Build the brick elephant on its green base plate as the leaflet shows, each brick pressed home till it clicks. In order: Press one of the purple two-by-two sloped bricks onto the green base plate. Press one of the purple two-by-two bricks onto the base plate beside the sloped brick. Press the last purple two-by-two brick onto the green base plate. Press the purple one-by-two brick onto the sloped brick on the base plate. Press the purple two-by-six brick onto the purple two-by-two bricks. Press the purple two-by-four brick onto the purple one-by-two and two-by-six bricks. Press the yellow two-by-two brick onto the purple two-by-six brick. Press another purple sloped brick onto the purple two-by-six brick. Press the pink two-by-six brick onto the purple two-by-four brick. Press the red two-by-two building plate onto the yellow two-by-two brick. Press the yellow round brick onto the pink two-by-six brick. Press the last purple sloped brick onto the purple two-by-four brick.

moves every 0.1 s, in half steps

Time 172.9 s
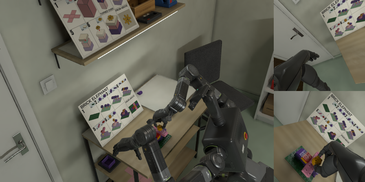C537 R517773524500600500409500541015t514526624i515566625m507545563r490543556l478542551e569724588 L475743451500600500591500458096t515512623i521394624m504394625r487393622l472396602e524753398

R501504502
hold
R503502501
R503506501
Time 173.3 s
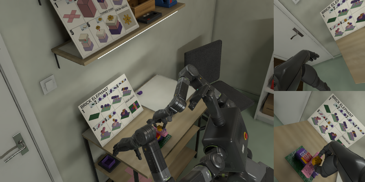C537 R517774524500600500408500539015t514526624i515566625m507545563r490543556l478542551e569724589 L475743451500600500591500458096t515512623i521394624m504394625r487393622l472396602e524753398

R504516502
R504522502
R503520501
R503520501
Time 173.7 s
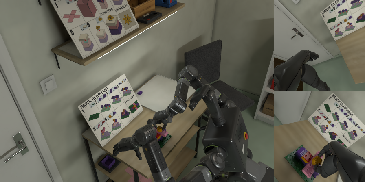C537 R517776524499600500408499539015t514526624i515566625m507545563r490543556l478542551e569725589 L475743451500600500591500458096t515512623i521394624m504394625r487393622l472396602e525753398

hold
R503512501
R503504501
R503498501
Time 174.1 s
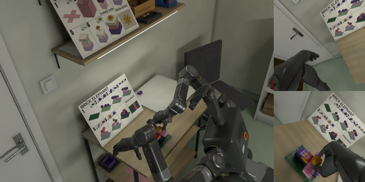C537 R517776524499600500408499539015t514526624i515566625m507545563r490543556l478542551e569725589 L475743451500600500591500458096t515512623i521394624m504394625r487393622l472396602e524753398

R503498501
hold
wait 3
R503498501t501513497i502488497
Rt500499500i500499500
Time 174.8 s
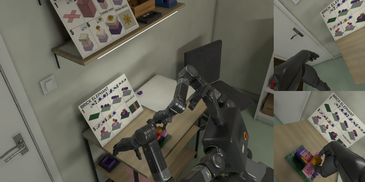C537 R517776524500600500408500539016t514525624i515566625m507545563r490543556l478542551e569725589 L475743451500600500591500458096t515512623i521394624m504394625r487393622l472396602e524753398

Ri500501500
Rt500499500i500501500
Rt500499500i500502500
Rt500498500i500502500
Rt500492500i500508500m500499504r500498504l500499503
Rt501494500m500498507r500499504
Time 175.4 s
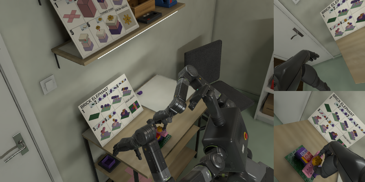C537 R517776524500600500408500539020t514522624i515570625m507545563r490543556l478542551e569725589 L475743451500600500591500458096t515512623i521394624m504394625r487393622l472396602e524753398

Rm500498507r500498507l501498506
Rm500500506l500499503
Rm500500505r500500504
R503496501r500500502l500500502
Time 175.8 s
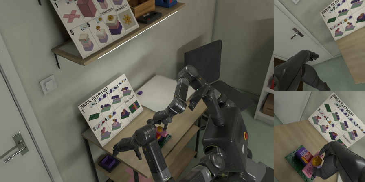C537 R517776524500600500408500539028t515517624i515576625m507543572r490541563l478540556e569725589 L475743451500600500591500458096t515512623i521394624m504394625r487393622l472396602e524753398

Rr500500502
R503494501
R504482502500498500500r500500502l501500502
R502460503500496500500
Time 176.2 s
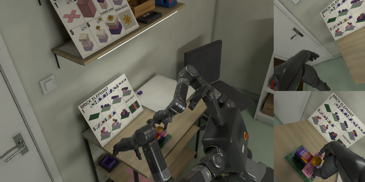C537 R517775524500600500408500539028t515517624i515577625m507543574r490541565l478540558e569725589 L475743451500600500591500458096t515512623i521394624m504394625r487393622l472396602e524753398

R499448523502490499500e520488519
R494452559503482498500e530500549
R489466598505474497500e540518583
R485482628506472499500
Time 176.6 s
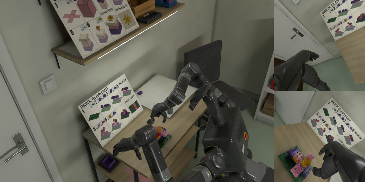C537 R516766534501600502404500528028t515517624i515577625m507543574r490541566l479540559e575725598 L475743451500600500591500458096t515512623i521394624m504394625r487393622l472396602e525753398

R484490642506470499500
R484496647507468501500
R484498647507466501500e562558589
R483498648507464501500e564554576
